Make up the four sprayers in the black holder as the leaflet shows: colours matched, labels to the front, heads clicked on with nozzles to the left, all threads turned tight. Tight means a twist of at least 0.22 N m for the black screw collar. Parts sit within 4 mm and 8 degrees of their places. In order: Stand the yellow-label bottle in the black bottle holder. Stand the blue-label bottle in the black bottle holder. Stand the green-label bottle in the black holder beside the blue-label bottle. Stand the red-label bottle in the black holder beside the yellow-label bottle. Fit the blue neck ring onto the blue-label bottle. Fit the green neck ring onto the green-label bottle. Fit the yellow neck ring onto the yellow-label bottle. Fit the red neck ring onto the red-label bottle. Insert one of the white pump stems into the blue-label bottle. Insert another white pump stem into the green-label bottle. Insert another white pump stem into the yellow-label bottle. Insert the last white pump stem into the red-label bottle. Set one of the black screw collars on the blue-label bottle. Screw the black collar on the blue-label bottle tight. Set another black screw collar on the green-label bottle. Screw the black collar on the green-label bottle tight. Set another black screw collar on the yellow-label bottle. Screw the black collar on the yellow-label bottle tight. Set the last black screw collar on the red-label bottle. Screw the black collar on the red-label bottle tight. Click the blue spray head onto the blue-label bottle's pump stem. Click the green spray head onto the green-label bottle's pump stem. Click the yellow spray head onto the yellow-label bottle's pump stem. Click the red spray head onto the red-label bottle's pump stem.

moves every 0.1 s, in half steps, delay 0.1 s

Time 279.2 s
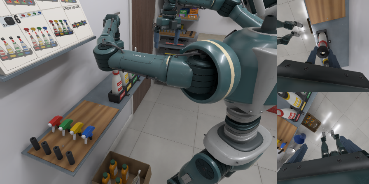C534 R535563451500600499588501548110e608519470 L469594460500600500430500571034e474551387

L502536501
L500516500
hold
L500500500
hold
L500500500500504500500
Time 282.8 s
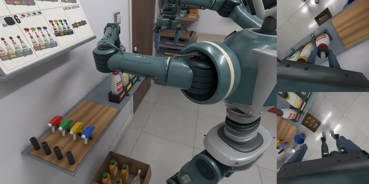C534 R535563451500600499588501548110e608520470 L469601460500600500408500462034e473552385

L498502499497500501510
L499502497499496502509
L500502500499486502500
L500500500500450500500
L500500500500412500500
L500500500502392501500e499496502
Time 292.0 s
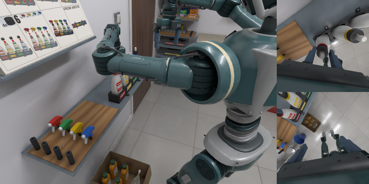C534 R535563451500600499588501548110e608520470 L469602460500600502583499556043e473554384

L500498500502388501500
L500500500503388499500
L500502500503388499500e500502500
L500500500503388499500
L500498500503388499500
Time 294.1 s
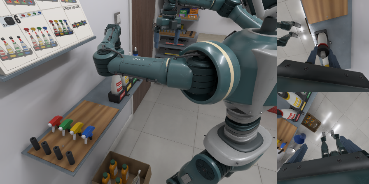C534 R535563451500600499588501548110e608520470 L469602460499600501439498579034e473555385

L499500497496608500500
L499502497496608500500
L499502497495608502500
L499502497495608502500e501496503
L498502499495610502500
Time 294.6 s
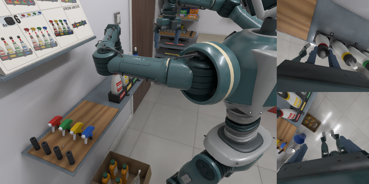C534 R535563451500600499588501548110e608520470 L469602460499600502531498595034e473555384

L498502499495610502500
L498502499495608502500
L498502499494608504500e501490503
L498502499496610505500
L498502499496610503500
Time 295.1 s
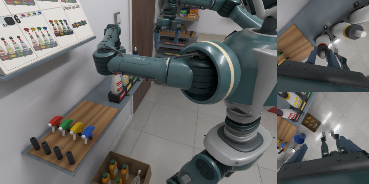C534 R535563451500600499588501548110e608520470 L469603460500600501596500527034e473554385

L497502501496608503500
L497502501496608503500
L497502501496608503500e500492500
L498502499496608503500
L498502499497608501500
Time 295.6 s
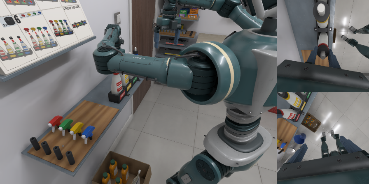C534 R535563451500600499588501548110e608520470 L469603460499600501569501428034e473553385

L498502499497608501500
L498502499497610501500
L500502500497610501500e499494497
L500502500496610503500
L498502499496608503500
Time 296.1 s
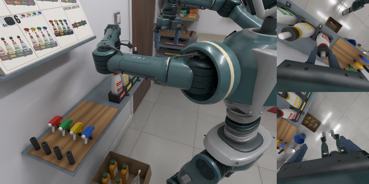C534 R535563451500600499588501548110e608520470 L469603460499600501488501401034e473553384

L498502499495608502500
L498502499495608502500
L498502499495602502500
L498502499496566503500e500492500
hold
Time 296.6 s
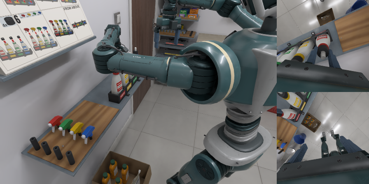C534 R535563451500600499588501548110e608520470 L469603460500600501412500453034e473553384

hold
hold
L496500498499496502510
L496500498499486502509
L500500500499450502500
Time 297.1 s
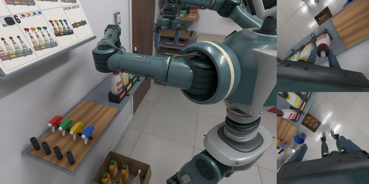C534 R535563451500600499588501548110e608520470 L469603460500600501407500462038e473552384

L502500501502412501500
L502500501502394501500
L500500500503390499500e500500504
L500500500503388499500
L500500500503388499500
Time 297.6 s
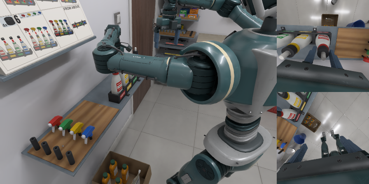C534 R535563451500600499588501548110e608520470 L469603460499600501456500410043e473553385

L500500500501388498500
L500500500501388498500e500496500
L502500501502390501500
L500500500502390501500
L500500500503388499500
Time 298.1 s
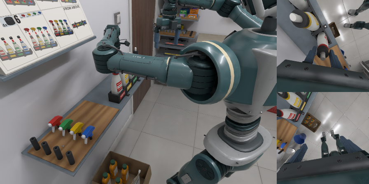C534 R535563451500600499588501548110e608520470 L469603460500600501552501415043e473553385

L500500500503388499500
L500500500503390499500e498496499
L500500500503390499500
L500500500503388499500
L502500501503388499500
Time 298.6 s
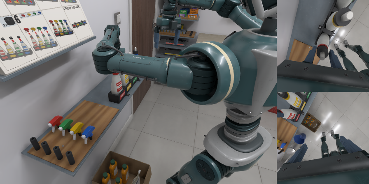C534 R535563451500600499588501548110e608520470 L469603460500600502600500498043e473553384

L500500500501390498500
L500500500503390499500e499496502
L500500500503388499500
L500500500503388499500
L500500500503388499500
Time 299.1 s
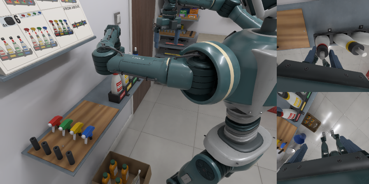C534 R535563451500600499588501548110e608520470 L469603460500600503555498583043e473554384

L500500500503388499500
L500500500503390499500e500500500
L500500500503390499500
L500500500503388499500
L500500500503392499500e500500500
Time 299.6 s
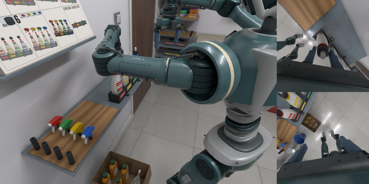C534 R535563451500600499588501548110e608519470 L469603460499600503459497591043e473555384

L500500500503412499500
L500500500500436500483
L500500500500462500500
L499500502500480500500
hold
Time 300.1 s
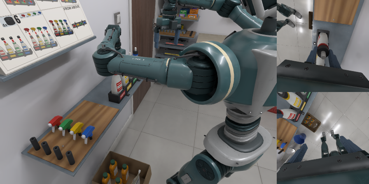C534 R535563451500600499588501548110e608520470 L469603460499600502410498543035e473555384

L500500500
hold
hold
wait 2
L500500500500542500500
L500500500497584501500
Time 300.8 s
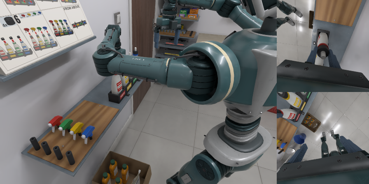C534 R535563451500600499588501548110e608520470 L469603460499600502410498543035e473555385

L500500500497602501500e499492497
L500500500497604501500
L498500499497604501500
L498500499496604503500
L498500499496604503500
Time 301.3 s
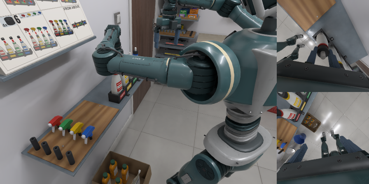C534 R535563451500600499588501548110e608520470 L469603460499600502479498598035e473555384

L500500500496604503500
L500500500497604501500e499492497
L500500500496604500500
L498502499495604502500
L498502499496604503500
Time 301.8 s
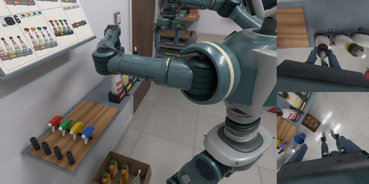C534 R535563451500600499588501548110e608520470 L469603460500600502567498574035e473554384

L499502497496604503500
L499502497496600503500e500494504
L498502499496576505500
L498502499496548503500
L498502499498532504500
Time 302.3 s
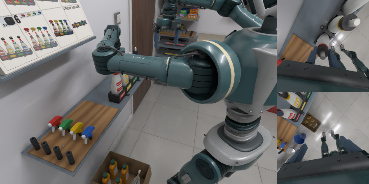C534 R535563451500600499588501548110e608519470 L469603460500600502600500504035e473553384

L498502499498530504500
L498502499498530504500
L497502501498530504500
L497502501498530504500
L497502501499530502500
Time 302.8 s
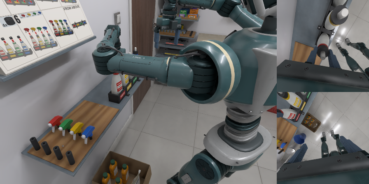C534 R535563451500600499588501548110e608519470 L469603460500600502597501477035e473554384

L497502501499532502500
L498502499499532502500
L500502500498530504500
L500502500498530504500
L499502502499524502500
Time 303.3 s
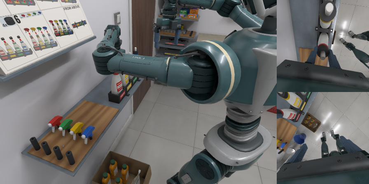C534 R535563451500600499588501548110e608519470 L469603460500600501588501452035e473554384

L499502502502516501500
L499500502502512501500
L498500499499512502500
L498500499499512502500e499490502
L497500501499512502500
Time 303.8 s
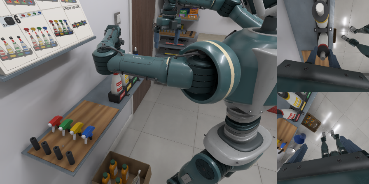C534 R535563451500600499588501548110e608519470 L469603460500600501580501440034e473554384

L497500501499518502500
L497500501499526502500
L498500499501524503500
L500500500500500500500
hold
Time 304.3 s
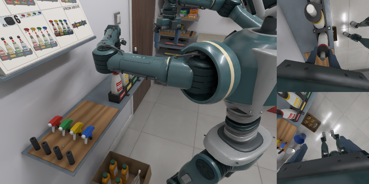C534 R535563451500600499588501548110e608520470 L469603460500600501571501429034e473553384

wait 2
L500500500500500500490
hold
L500500500500490500500
L500500500500474500500
L500500500500472500500
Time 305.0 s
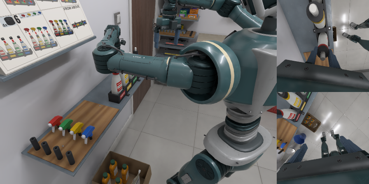C534 R535563451500600499588501548110e608520470 L469603460500600501575501434034e473553385

L500500500500484500514
hold
hold
hold
hold
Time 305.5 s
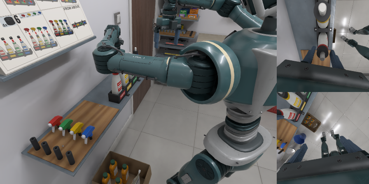C534 R535563451500600499588501548110e608520470 L469603460500600501583500444048e473553385

hold
L500482500
L500464500500500500540
L500462500500500500540
L500474500500500500540
L500488500500500500533
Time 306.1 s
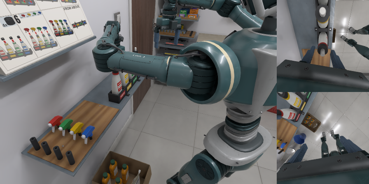C534 R535563451500600499588501548110e608520470 L469598460500600501583500444061e473551385

hold
L500500500
hold
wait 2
B501499500
B505494500
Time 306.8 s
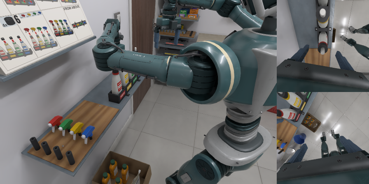C534 R535563451500600499588501548110e608520470 L469596460500600501583500444090e473550385

B511487500
B516481501
B521475501
B525470501
B528467500
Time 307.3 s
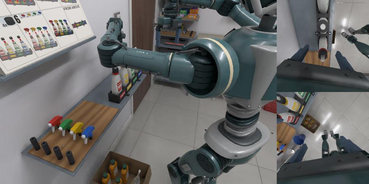C534 R538563460500600500588500548110e611520479 L472596469500600501583500444090e476550394

B530465500
B531464501
L500500500 B530465501
B528467501
B526470501
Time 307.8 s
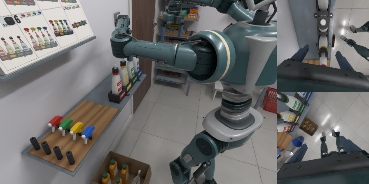C534 R547563483500600499587501549110e619520501 L480597491500600501583500444090e485550416

B523474501
B518479500
B513485500
B507491500
hold
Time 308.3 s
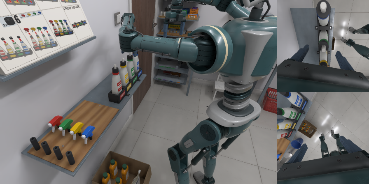C534 R552564498500600499587501549110e625520517 L486597507500600500583500444090e491550432

hold
hold
hold
hold
hold
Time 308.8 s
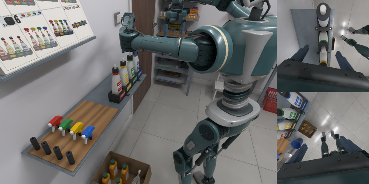C534 R552563499500600499587501549110e625520518 L486596507500600501583500444090e491550432

hold
L492504479500494500500
L484508455503486499500
L474512428504476497500
L470514410504470497500
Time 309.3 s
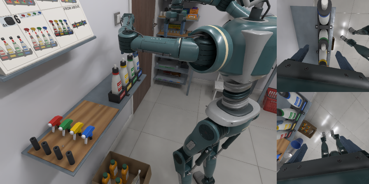C534 R553563499500600499587501549110e625520518 L485597503500600501586501448090e489551428

L467518402504466497500
L467518402505464498500
L468518405505464498500
L470516406505464498500
L472516409505464498500
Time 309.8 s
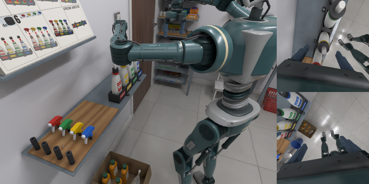C534 R553563499500600499587501549110e625520518 L476601479501600506597501476090e485554401

L474518410505462498500
L475518413505462498500
L475518413504464500500
L476516415504464500500
L476518415504464500500
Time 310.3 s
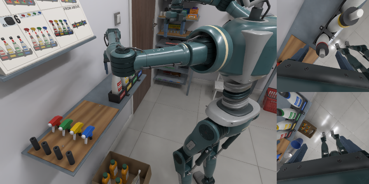C534 R553563499500600499587501549110e625520518 L469605455499599511600500510090e489553377

L476518415504464500500
L477518414504464502500
L479518415505464503500e540486435
L479520415505462503500e542492440
L476520415505462503500e545490444
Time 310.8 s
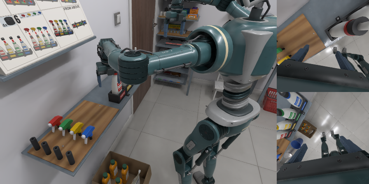C534 R553563499500600499587501549110e625520518 L462610433493599514591500542090e498549358

L477520414504464502500
L476520411504464502500
L475522408503464504500
L473522407503464504500
L474524406503464504500
